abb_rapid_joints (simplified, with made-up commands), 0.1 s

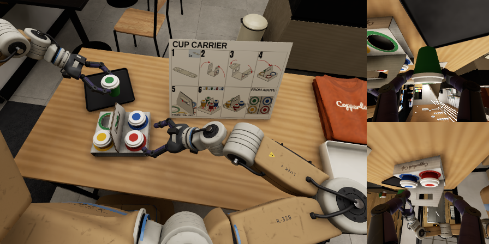R joints 115 82 -108 143 -35 10 -2, 323 -179 119, 28 76 -58, -94 34 0, 73, tips 0 -45 146, 0 44 146. L joints 106 8 -102 49 -48 46 -28, 540 -3 126, 0 -72 -69, 100 -1 0, 55, tips 0 36 146, 0 -36 147. Torso joints 368. Base. Camera 66 -264 678, 49 -3 -87, 0 -100 3
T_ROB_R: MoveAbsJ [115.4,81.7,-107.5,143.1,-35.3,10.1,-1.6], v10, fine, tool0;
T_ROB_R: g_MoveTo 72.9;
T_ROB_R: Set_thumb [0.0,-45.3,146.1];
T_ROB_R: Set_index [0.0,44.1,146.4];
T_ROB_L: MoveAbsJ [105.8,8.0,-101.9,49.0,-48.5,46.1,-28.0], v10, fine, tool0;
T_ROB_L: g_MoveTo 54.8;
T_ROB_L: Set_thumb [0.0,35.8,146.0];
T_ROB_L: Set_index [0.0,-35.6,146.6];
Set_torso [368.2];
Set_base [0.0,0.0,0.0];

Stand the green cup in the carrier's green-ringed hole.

T_ROB_R: MoveAbsJ [120.4,89.6,-102.6,140.5,-43.3,22.5,-3.0], v400, fine, tool0;
T_ROB_R: g_MoveTo 73.3;
T_ROB_R: Set_thumb [0.0,-46.1,146.0];
T_ROB_R: Set_index [0.0,44.3,146.4];
T_ROB_L: MoveAbsJ [106.9,9.6,-103.7,54.1,-48.9,51.0,-33.2], v300, fine, tool0;
T_ROB_L: g_MoveTo 40.3;
T_ROB_L: Set_thumb [0.0,28.8,145.2];
T_ROB_L: Set_index [0.0,-24.8,144.7];
Set_base [0.2,0.1,0.0];
